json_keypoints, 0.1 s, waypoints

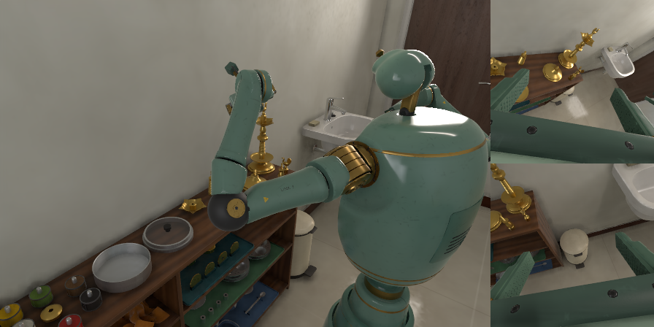R 403 -455 1135, 78 9 -62, 18 -98 9, 110. L 381 295 1323, 72 -51 -47, -35 -85 38, 110. Base. Camera -394 884 1621, 72 -53 -45, -59 -81 2
{"right": {"points": [309.6, -465.3, 1210.3, 390.8, -391.0, 1129.6, 414.5, -518.3, 1141.0]}, "left": {"points": [294.0, 355.8, 1378.8, 357.7, 239.2, 1347.5, 403.4, 350.2, 1297.5]}, "base": [0.0, 0.0, 0.000]}

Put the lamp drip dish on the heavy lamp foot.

{"right": {"points": [309.8, -464.7, 1210.2, 390.9, -390.5, 1129.3, 414.5, -517.9, 1140.6]}, "left": {"points": [293.8, 355.7, 1378.8, 357.7, 239.2, 1347.6, 403.4, 350.2, 1297.6]}, "base": [13.3, 22.5, 0.034]}
